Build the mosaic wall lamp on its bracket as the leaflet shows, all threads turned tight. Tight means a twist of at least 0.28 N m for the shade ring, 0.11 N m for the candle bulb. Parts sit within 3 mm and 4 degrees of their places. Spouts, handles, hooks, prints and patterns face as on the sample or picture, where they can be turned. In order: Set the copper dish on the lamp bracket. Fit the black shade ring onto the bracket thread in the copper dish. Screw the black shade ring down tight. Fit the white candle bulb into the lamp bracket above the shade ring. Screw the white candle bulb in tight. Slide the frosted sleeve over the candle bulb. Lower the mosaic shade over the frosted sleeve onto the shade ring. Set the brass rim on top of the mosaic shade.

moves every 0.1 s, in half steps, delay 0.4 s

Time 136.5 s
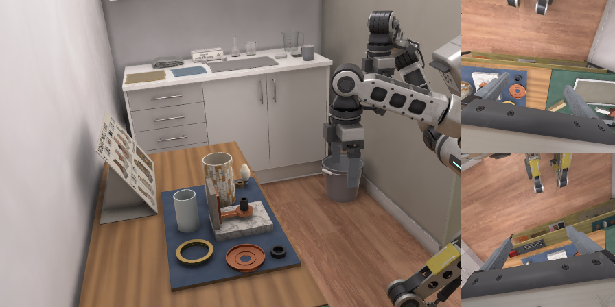C525 R601599543500600500506500400110e638578594 L557614459500600500506500400110e621586440

hold
R500496500 L500496500
R500486500e500486500 L500486500e500486500
R500474500e501472502 L500474500e502472499
R500462500e500462500 L500462500e500462500
R500452500e499458498 L500452500e498462504
R500448500e500456496 L500450500e497460507
R500456500e499458498 L500456500e498460504
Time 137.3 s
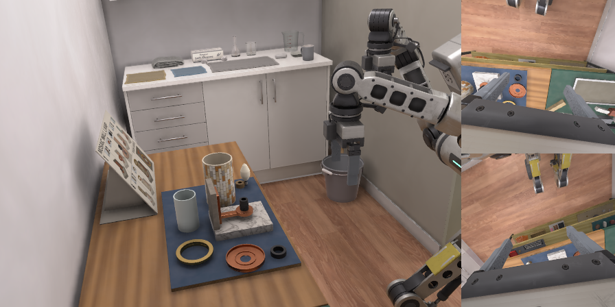C525 R601595543500600500506500400110e638575594 L557611459500600500506500400110e621583440

R500460500e500460500 L500460500e498460501
R500460500e500458500 L500460500e500460500
R500458500e502458499 L500458500e500458500
R500460500e500458500 L500458500e500458500
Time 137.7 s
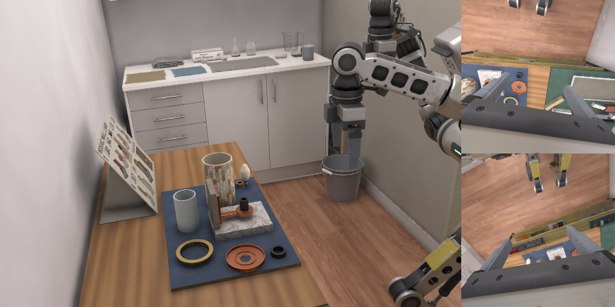C525 R601584543500600500506500400110e638566593 L557599459500600500506500400110e620574441

R500460500e498460501 L500460500e500458500
R500462500e498460501 L500462500e501458497
R500460500e498460501 L500460500e499458498
R500458500e500458500 L500458500e500458500
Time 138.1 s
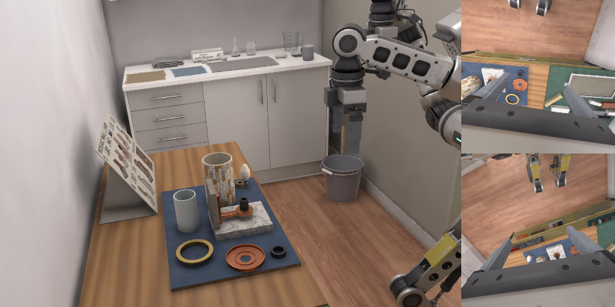C525 R601576543500600500506500400110e638557593 L557591459500600500506500400110e620565441

R500458500e500458500 L500458500e500458500
R500462500e501458502 L500462500e502458499
R500470500e501462506 L500470500e503458493
R500482500e501474506 L500482500e503470493
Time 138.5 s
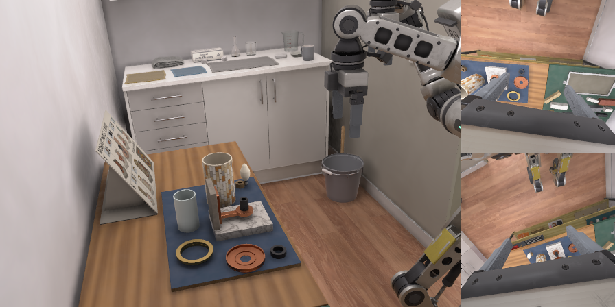C525 R601567543500600500506500400110e638548593 L557583459500600500506500400110e620556441

hold
hold
hold
hold
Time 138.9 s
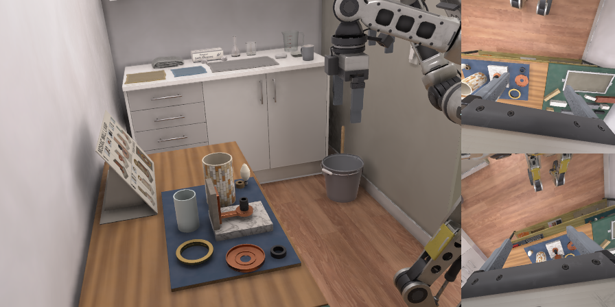C525 R601561543500600500506500400110e638540594 L557576459500600500506500400110e621548440

L500500500
B504500494
B510500482
B518499468
B526499456
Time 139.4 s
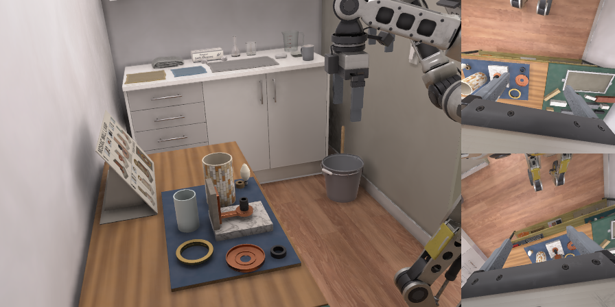C525 R601561543500600500506500400110e638540594 L557576459500600500506500400110e621548440

R498502504 L498500504 B533499445
B537498436
R499500503 L498500504 B541497429
B543497425
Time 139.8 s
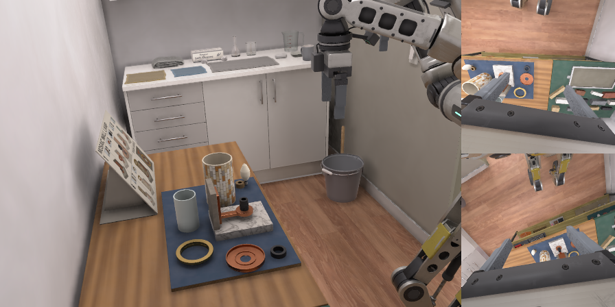C525 R597561551500600500495500400110e639540597 L543576472500600500495500400110e608548445

B544497424
B542497426
B540497431
B536498437
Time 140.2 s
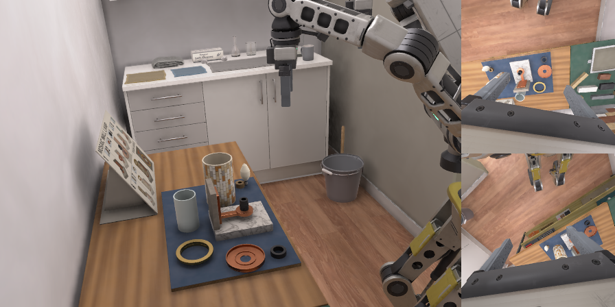C525 R590561569500600500474500404110e641540604 L521576503500600500474500404110e580548462

B531498446
L501500497 B525499457
B518499470
R501498497 B509500483
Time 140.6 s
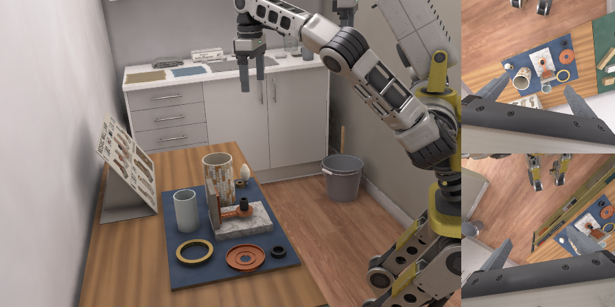C525 R587561586500600500455500411110e645540611 L506576536500600500455500411110e555548485

R500498496 L501498494 B503500497
B504500510
B509500523
L496502500 B515501535
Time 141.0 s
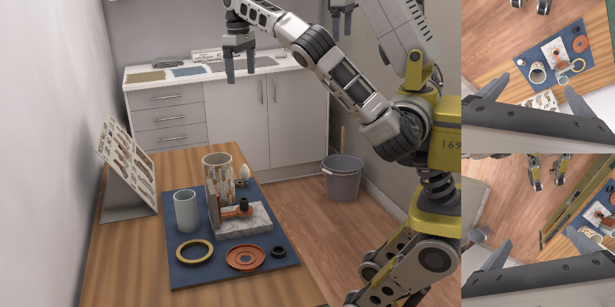C525 R587561593500600500448500415110e647540614 L502576550500600500448500415110e545548497

R494502501 B520501546
B524501556
L499500498 B527502565
B529502571
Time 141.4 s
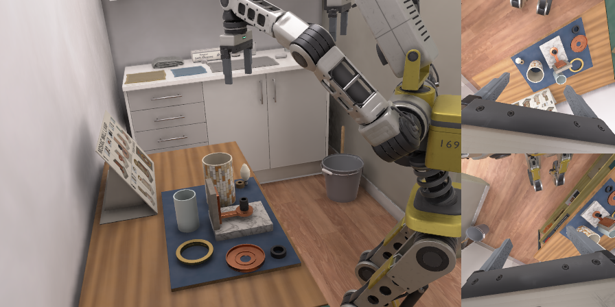C525 R580561592500600500453500412110e638540616 L498576543500600500453500412110e544548493

B531502575
B532502577
L500500500 B532502577
B530502575
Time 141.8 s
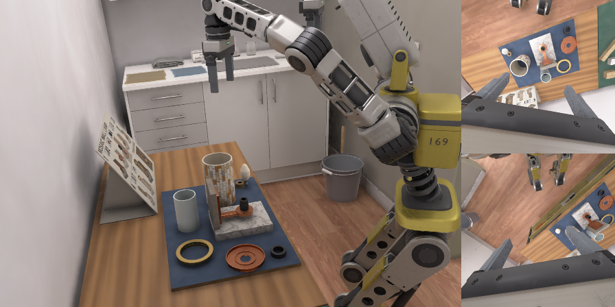C525 R557561586500600500471500404110e609540621 L486576522500600500471500404110e540548482

B528502570
B526502564
B523502556
B519501547
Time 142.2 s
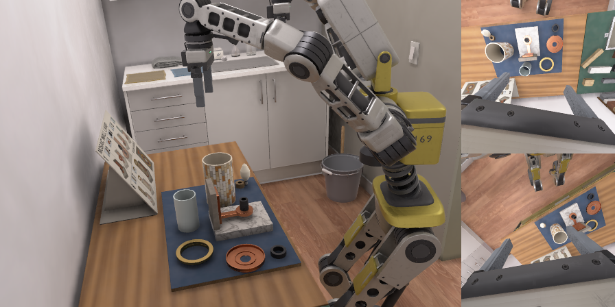C525 R531561572500600500493500400110e574540619 L477576494500600500493500400110e539548468

B515500535
B510500523
R502500503 L500500504 B504500511
hold
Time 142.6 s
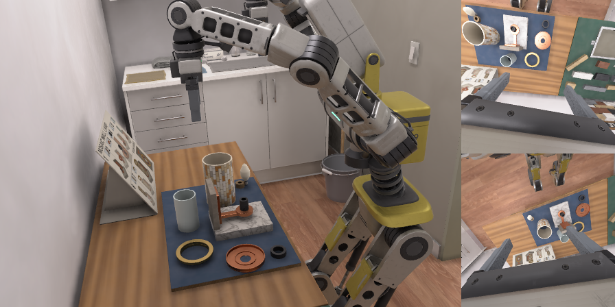C525 R513561557500600500512500401110e549540612 L474576471500600500512500401110e540548457

hold
hold
L497500499
hold
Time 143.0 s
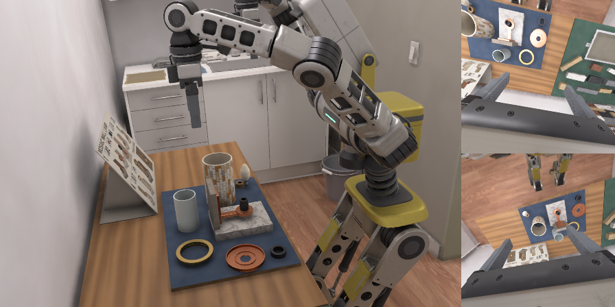C525 R511561555500600500515500401110e543540610 L475576467500600500515500401110e540548454

hold
R491500515e506500506 L504518500500500500460
R478500533e514500510 L511542498500500500460e515502456
R463500558e520500518 L520570495500500500460e519514427
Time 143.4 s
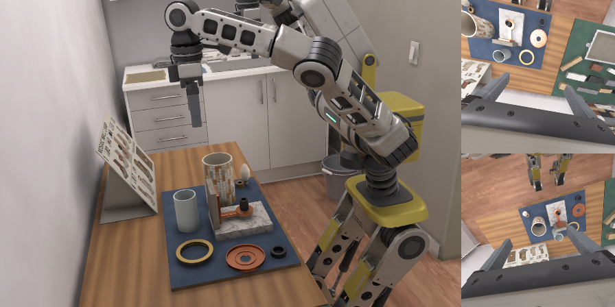C525 R511561555500600500515500401110e543540610 L474576467500600500515500401110e540548455

R449500577e522500517 L525592494500500500460e517526414
R442500588e520498513 L527606495500500500468e517530421
R441500591e514498508 L528608497e512538429
R445500586e507500503 L530608495
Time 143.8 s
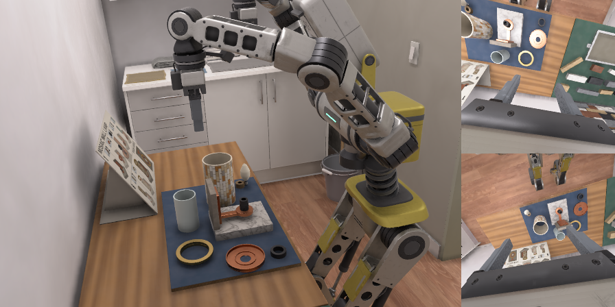C525 R506561562500600500515500401110e546540612 L477585467500600500515500401048e543549446

R452500574e499500498 L529608494
R464500553e497500495 L529608494e505542455
R478500533e497500495 L529608494e499552453
R490500514 L529608494e499546461
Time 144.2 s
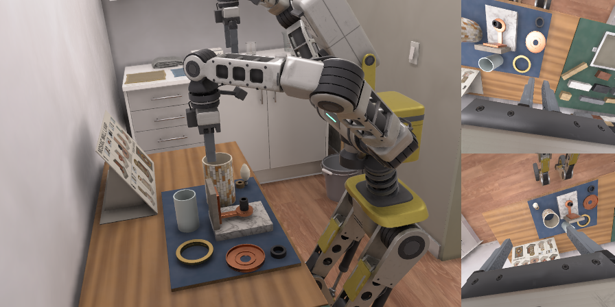C525 R493561583500600499515499401110e548540614 L483611466500600500515500401016e546556431

L529608494
L530608495e495552470
L529608494e494558471
L526608493e492564472
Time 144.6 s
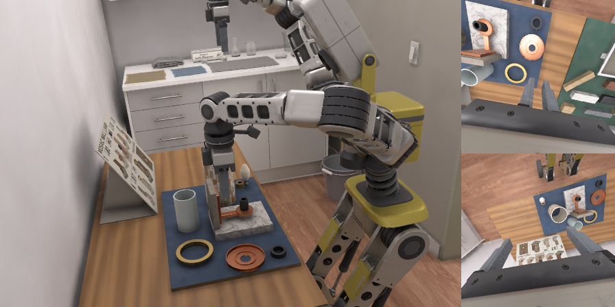C525 R489561589500600500515500401110e548540613 L490634464500600500515500401016e546566422

L525606494e490560480
L520602497e489560486
L515592498e488556491
L508566497e491542494
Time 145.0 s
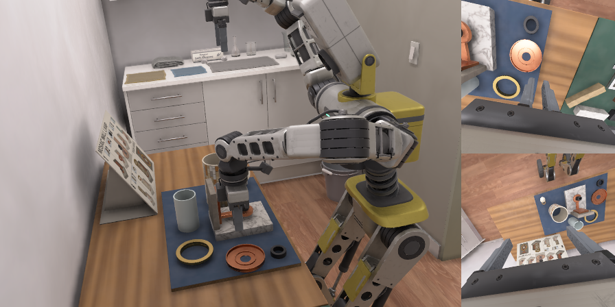C525 R489561589500600500515500401110e548540613 L495655463500600500515500401016e544578416

L503540498e493522500
L500518500
hold
hold
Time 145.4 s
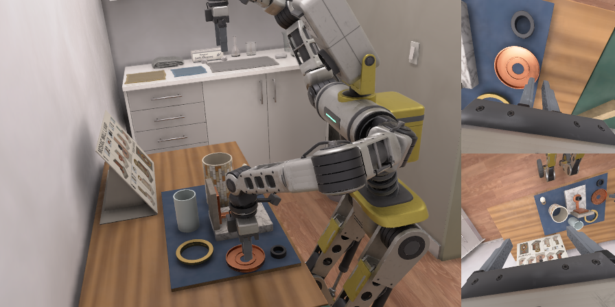C525 R489561589500600500515500401110e548540613 L498674463500600500515500401016e542589414

L500500500
L500502500
L500514500
L498528501
L501532502
L501528502
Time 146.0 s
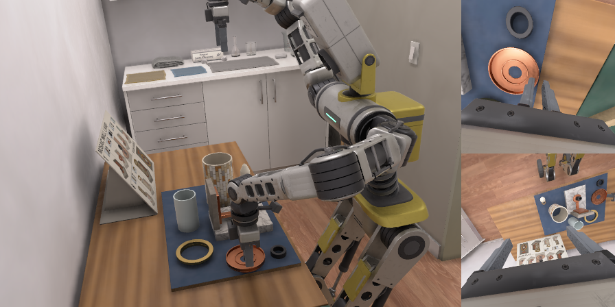C525 R489561589500600500515500401110e548540613 L498677463500600500515500401016e541590414

L500516500
hold
hold
hold
